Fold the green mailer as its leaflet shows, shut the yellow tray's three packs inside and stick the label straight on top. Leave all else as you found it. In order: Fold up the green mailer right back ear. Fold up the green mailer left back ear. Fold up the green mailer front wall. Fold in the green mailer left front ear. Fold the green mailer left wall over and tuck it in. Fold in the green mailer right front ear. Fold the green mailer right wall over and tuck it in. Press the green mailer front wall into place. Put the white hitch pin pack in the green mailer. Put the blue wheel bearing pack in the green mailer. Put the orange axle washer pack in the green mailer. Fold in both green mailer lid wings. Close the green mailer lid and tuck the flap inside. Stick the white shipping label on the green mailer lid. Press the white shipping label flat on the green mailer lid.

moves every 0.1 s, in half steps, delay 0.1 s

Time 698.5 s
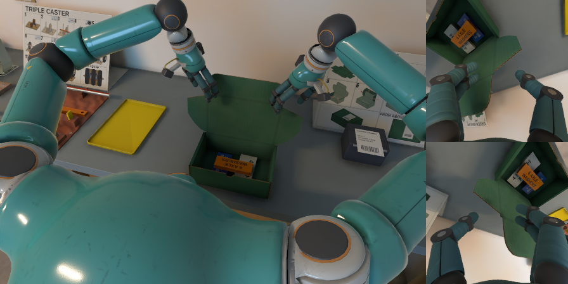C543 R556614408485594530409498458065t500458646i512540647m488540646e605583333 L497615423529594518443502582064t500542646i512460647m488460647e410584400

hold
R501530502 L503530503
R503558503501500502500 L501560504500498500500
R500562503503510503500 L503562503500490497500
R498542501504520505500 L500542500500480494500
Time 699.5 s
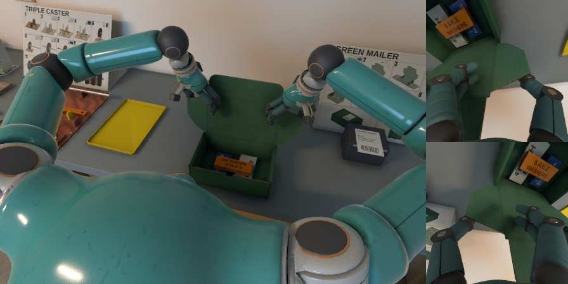C543 R556626407491592539401495489065t500458646i512540647m488540646e608589329 L497627422528591529420506559065t500542646i512460647m488460647e408590400

R492498491504534507500 L501496489501466492500
R492498491504534507500 L504496489499464493500
R492498491504536507500 L504498489498464491500
R489498491502536509500e497492505 L505498488498464491500
R487496491501534510500t500501500 L505496485496464490500
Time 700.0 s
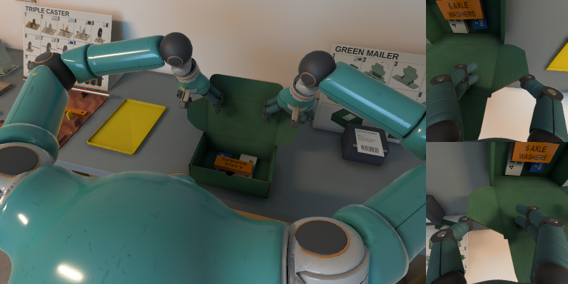C543 R554625405498590544403488521065t500458646i512540647m488540646e608588330 L498626419524590537406512531065t500542646i512460647m488460647e411590401

R482496489503534513500 L510496481497466487500t500499499m500500499
R477496488505532515500 L516496478497470484500
R467498486506520519500 L523498472497480481500
R457500487510508521500m500502501 L529500467497492479500m500498500
R452500491511498519500m500501500 L536500469499504477500t500497500
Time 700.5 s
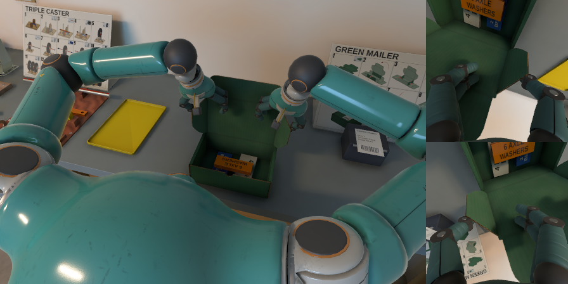C543 R547624402495587549412473540067t500456646i512540647m488540647e608589330 L503626413529587540404527510067t500544645i512460647m488460646e414592402

R458500497510492518500t500503499 L534500476501508480500
R490502501502496506500t500504500 L509502495500502494500
R525502502494504490500t500504500 L479502513499494511500t500496501
R541500507488508484500 L467500526499492520500
R540498510490506485500 L468498530499494520500
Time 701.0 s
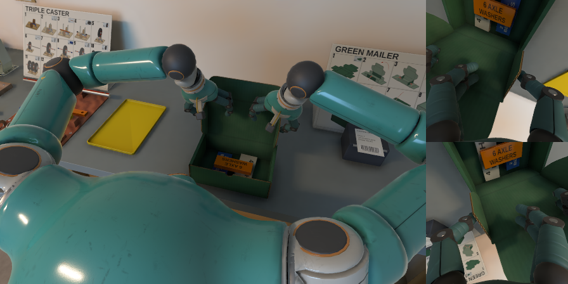C543 R546625402495587549413473540064t500459645i512540647m488541646e608590330 L503625413529587540404527509064t500541646i512460647m488459646e414593402

R526498509494504490500 L480498520t500498500
L494498508501498504500
hold
hold
R508462493500494497500t500497500i500504500m500503500 L493482492501504502500t500504500i500496500m500497501
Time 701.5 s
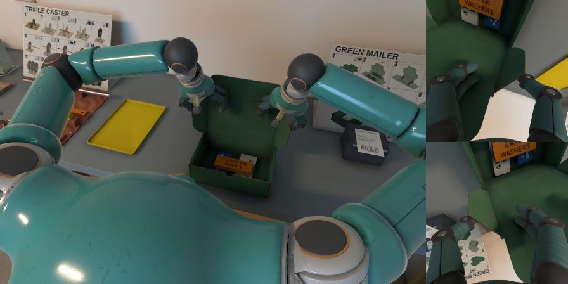C543 R550624403500589546412478542064t500460646i512540647m488541646e607589331 L500625415523589540403522508063t500540646i512460647m488459646e415591402

R519428486499490493500t500486500i500512500m500512500 L486464483500506503500t500507500i500495500m500495501e489472496
R548428479499492493500t500478500i500520500m500520500 L485456479500504500500m500496500
R574452476496496498500t500480500i500519500m500519500 L491462481499502496500
R575474483491498511500 L498474489496498490500
R559486494484498522500 L505482493496494483500i500499500
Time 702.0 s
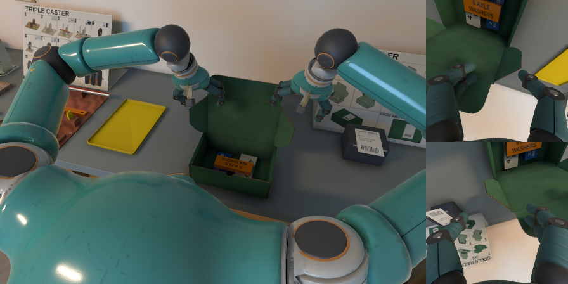C543 R563610398497590543410479538108t500437646i512561647m488562647e612581321 L498616411527588539404525510074t500547646i512455647m488455646e411586401

R535496504478500527500m500501500 L506492498496492480500
R518502508478500530500 L507494499496492480500
R509506511476500531500 L509494498494492481500
R509506511476500531500 L509494498496492483500
R509506511476500531500e491510523 L507496499497492481500
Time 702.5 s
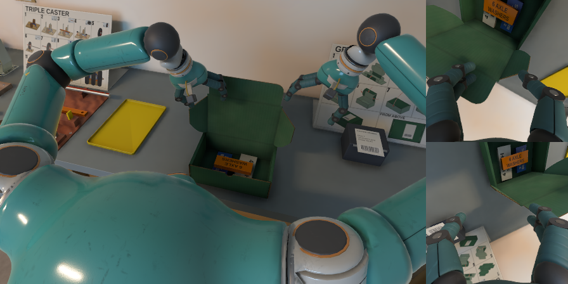C543 R569610399471593524418463543110t500435646i512563647m488563647e612585322 L500614410539584538409542501075t500547646i512455647m488455646e407589400

R505508512475500529500 L509496498496492480500
R503508513477502528500 L509498498496492480500
R503512516477504528500 L508496501497492481500
R503518519475508527500 L509498498497492481500
R501522523476512524500 L509496498496492480500
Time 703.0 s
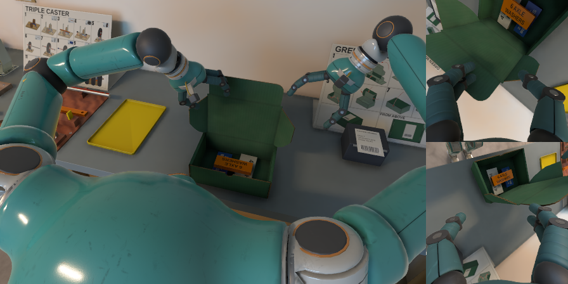C543 R569613402447584505431453555110t500435646i512563647m488563647e608589330 L503613410551577539419558493075t500547646i512455647m488455646e404594400

R497528527479520513500 L509496498494492481500
R492534531483528502500 L509496498494490481500
R489536533489532491500 L509498498496492480500
R488536532493532482500 L509498498497492481500
R486534530494532478500 L509496498497492481500
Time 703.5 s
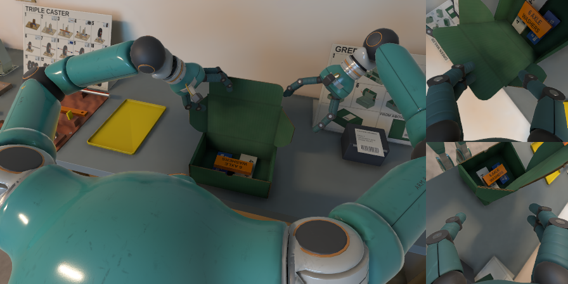C543 R567622411448585507448462576110t500435646i512563647m488563647e605592336 L505611409561568540431571484075t500547646i512455647m488455646e402599399

R485536532494534478500 L509496498496492480500
R486538533491534484500e486494517 L509498498496492480500
R488538535489534491500 L510498499496492480500
R489538533486534499500 L510498499496490483500
R489538533484532506500 L509498498496492483500
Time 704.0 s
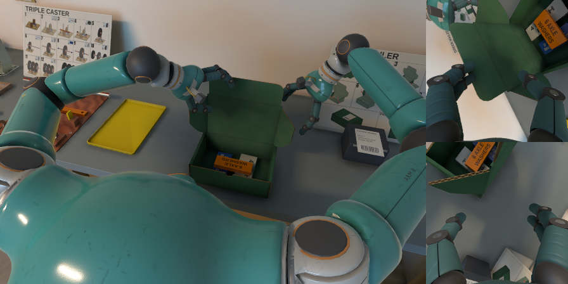C543 R564632420461591512471476593110t500435646i512563647m488563647e600592341 L508610409569558543447581475075t500547646i512455647m488455646e401606398

R492534531482530513500 L509496498497492481500
R492534528482526519500 L509496498496492480500
R492534525481526521500 L510496496496492480500
R492532525481526521500 L510498499497492481500
R494532526481526521500 L511498501497490481500
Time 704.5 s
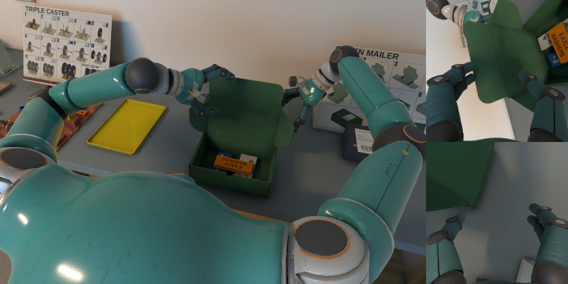C543 R562641427449586507499491600110t500435646i512563647m488563647e592598349 L511609409575547547464588469075t500547646i512455647m488455646e401613396

R491534526483524523500 L513498500496490480500e507526496
R475538527484522522500 L513498500496492480500e506526495
R454542526486520517500 L514496501497492481500e510532494
R433542523492512509500 L517498507496492483500
R418542518497504503500 L522498513496492483500
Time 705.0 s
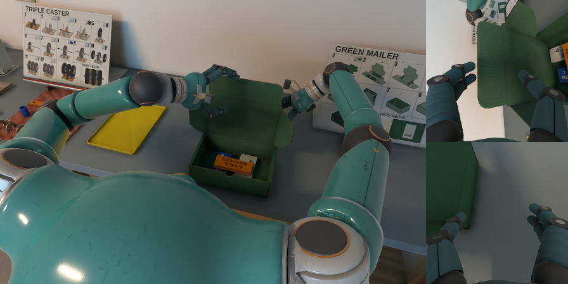C543 R552651434436577507518506598110t500435646i512563647m488563647e582605356 L515608409578535551483591463075t500547646i512455647m488455646e404621395

R411542516 L527500522497494487500
R417538517 L531500526
R448522510 L521502519
R483508504 L507500508
hold
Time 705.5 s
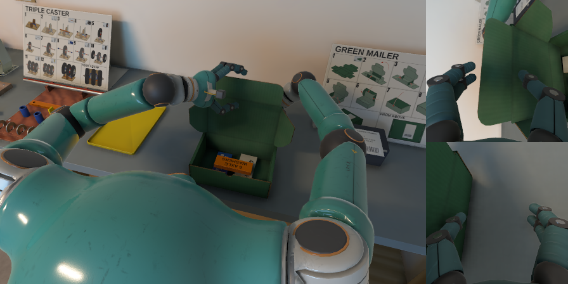C543 R535659438436577507518506598110t500435646i512563647m488563647e574610359 L520608414579532553489591461075t500547646i512455647m488455646e409624395

L500500500
L501502502
R497500497 L511506509504500499500
R492500494500502500500 L522510516509500498500
R489500494e519498491 L518516511509500498500
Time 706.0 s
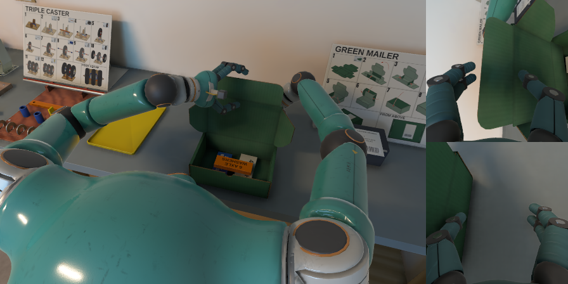C543 R534659437436577507519506598110t500435646i512563647m488563647e576611358 L523609416579529554490593464075t500547646i512455647m488455646e411626395

R489500494e516498494 L507520505507500499500
R493500495e509500495 L500518497516500497500
Re502500496 L496512490528498492500
L497512484532498491500
L497512484533498493500
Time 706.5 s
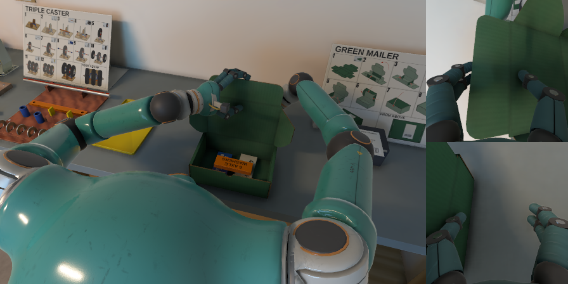C543 R533659436436577508519506598110t500435646i512563647m488563647e578610358 L523613415579515559495598482076t500547646i512454647m488455646e409635390

L497512487535498491500
L496514490535498491500
L496518490535498491500i500503499e486550459
L496520490535500491500t500501500i500505499
Rt500499499 L498526491535502491500
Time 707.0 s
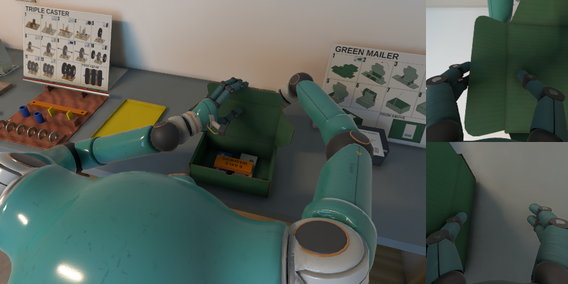C543 R533659436436577508519506598109t500437646i512563647m488563647e577610358 L522615411579489560504599512074t500544645i512451647m488455646e406648380

L496532493535502491500t500504500i500506500
L496538493532502494500i500508500
L498546491526502496500t500505500i500510500
L496550493i500513500
Rt500497500 L496548493500500500500t500499500i500515500e494526460
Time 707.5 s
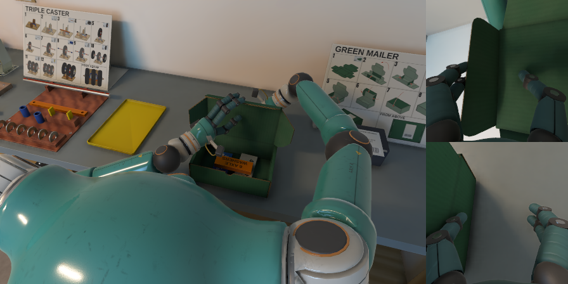C543 R533659436436577507519506598109t500437646i512563647m488563647e577610358 L521624407579471554510593535080t500548645i512448646m488454646e404662364

L498544494487498503500t500499500i500515500e493508485
Rt500497499 L498542494478496506500t500499500i500513500
L497542497471496509500i500512500
Rt500497499 L499536498471496509500
L500512503490498504500
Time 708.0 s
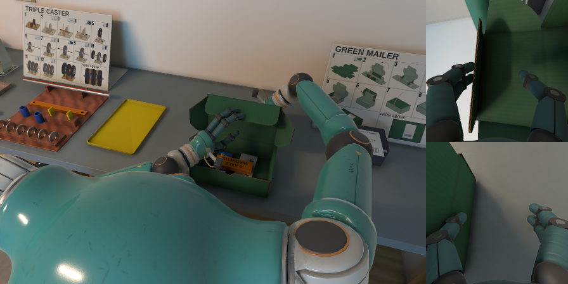C543 R533659436436577508519506598110t500436645i512563647m488563647e577610358 L521634405579486560505598517075t500547645i512458646m488453646e403662363

L501488504513502497500
L501472507523504493500i500505500
L501462510524504495500i500503500
L503452513520502496500i500502500e506488519
L503450513516502497500i500501500e505480530
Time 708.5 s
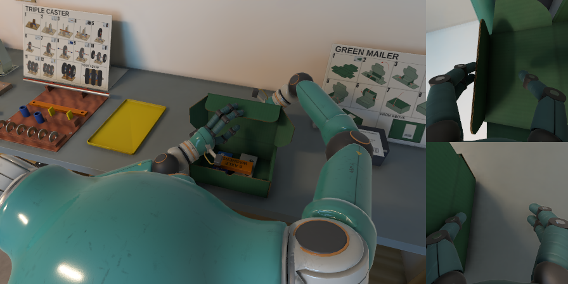C543 R533659436436577508519506598110t500436645i512563647m488563647e577610358 L521625407579473555509594533073t500547645i512460646m488454646e404662364

L502468509i500499500
hold
Li500498500
Li500498500
Li500498500
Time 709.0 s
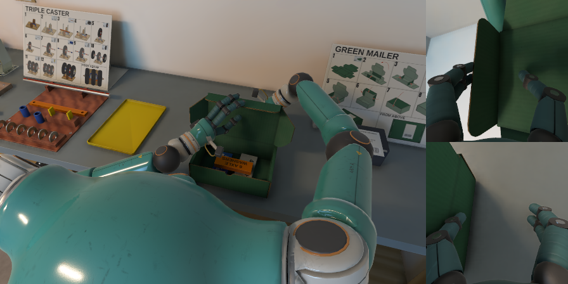C543 R533659436436577508519506598110t500435645i512563647m488563647e577610358 L521621408580471553510593536074t500547645i512457646m488454646e404660367

Li500498500
hold
hold
Rt500499500
Rt500501500
R520494501t500510501i500492500m500491500 L489488491494500502500i500500501
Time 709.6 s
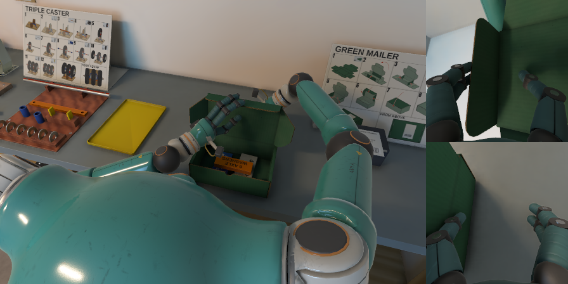C543 R533659436436577508519506598111t500435645i512563647m488563647e578610358 L521621408579471553510593536076t500547645i512455646m488454646e404660367

R551484504t500512500i500489500m500488500 L472472477482498507500
R575474501t500510500i500489500m500489500 L468468472474500512500
R582468490t500506500i500489500m500490500 L476478481469502516500i500500499
R582464485t500504500i500496500m500495500 L484482490468502517500i500500499
R581462483502498499500t500505500i500496500m500496500 L489484494466502519500
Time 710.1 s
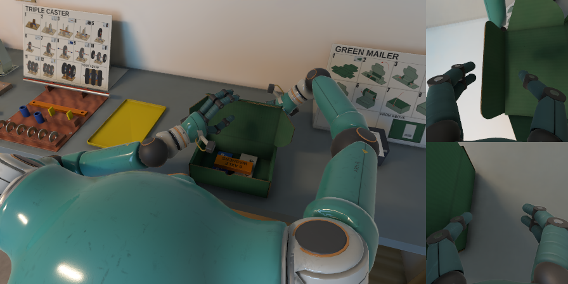C543 R549653435436577508519506598084t500448646i512549647m488549647e582606356 L515616403582490557501599516075t500547645i512455647m488454646e397645379

R565462478507492499500t500498500i500497500m500497500 L489486494466502519500e498422552
R546460474513484500500t500510500i500487499m500487499 L488488495467502520500
R528462471516476500500t500503500i500498500m500499500 L489488496467504520500
R516466473518474500500t500510500i500494500m500495500 L489488496466504519500
R512468474518476500500t500499500i500505500m500505500 L487488498468504517500
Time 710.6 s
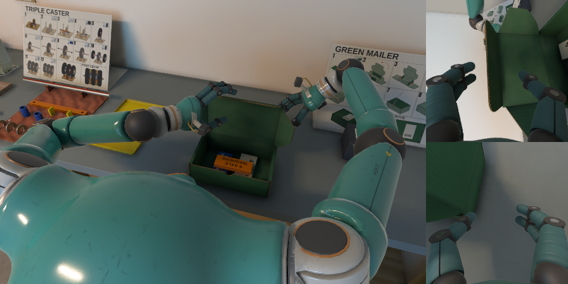C543 R563642428436576507505496600070t500455646i512542647m488541647e591602350 L512613402582522553482597486075t500547645i512454646m488454646e397624391

R512468474518476500500e529486478 L485488497469506519500
R509466474518474500500 L480486501469508522500
R509466474518474500500 L476486502469510522500
R506468474518476500500 L467486507473516521500
R502470472518476500500 L458486515477522520500
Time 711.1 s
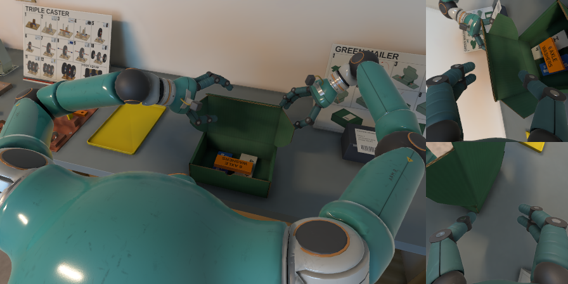C543 R565633421435575505482478596074t500454646i512545647m488545646e597599344 L506610402578551537463585462075t500547645i512454646m488454646e391606394

R496468471518474500500 L447484522482526519500
R495468473518474500500 L440486525487532516500
R492468472517476501500 L444488530491534513500
R491468471517476501500 L455494531491534513500
R489468472518474500500 L474502531491534513500
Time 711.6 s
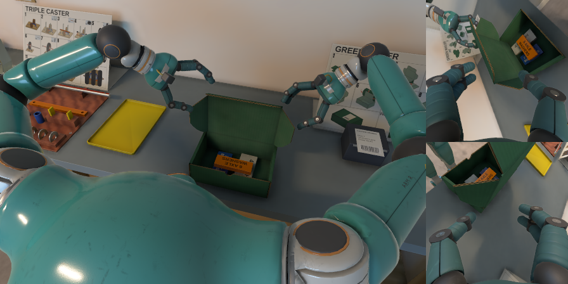C543 R564624413434575503461462584074t500454646i512545647m488545646e602598339 L492607408575566508441572465075t500547645i512454646m488454646e382599389

R489468472518476500500 L488510532489534515500
R488470471517476498500 L502516533488534513500
R489468469517474498500 L510518533488534513500
R488468471518474500500e511486485 L514522535486534515500
R489468472517476501500 L517522535486532515500
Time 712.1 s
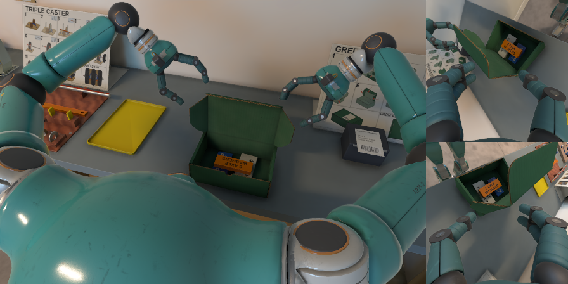C543 R561616405434576500442450564074t500454646i512545647m488545646e606595334 L490610416564573478423561480075t500547645i512454646m488454646e397600397

R493476480514482501500 L514516525491522511500
L506508510497510505500
hold
R499500498 L497500500
R500500500
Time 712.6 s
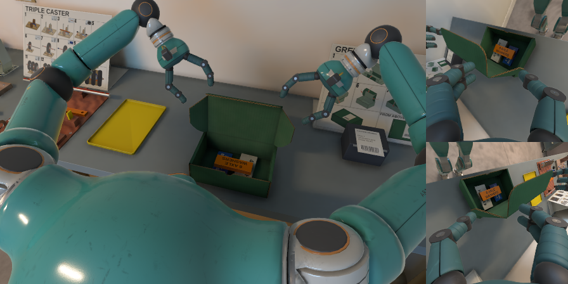C543 R559612402434575500436445554074t500454646i512545647m488545646e607594333 L492613420555575465417555488075t500547645i512454646m488454646e405599400

hold
R491516508497500500500 L511516504
R477540520 L526540509497500500500
R464546523497502500500 L539546506
R456530517500502500500 L546530495500500500500
